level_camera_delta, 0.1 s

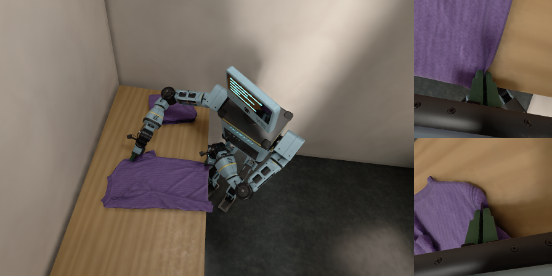R -279 1414 824, -43 82 -38, 3 43 90, 3. L 217 1419 837, -23 97 1, 3 -1 100, 3. Base. Camera 1436, 13 80 59, 99 -16 0

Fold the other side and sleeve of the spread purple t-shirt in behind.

R500501500500500500497 L500502499500500500497 B500500500
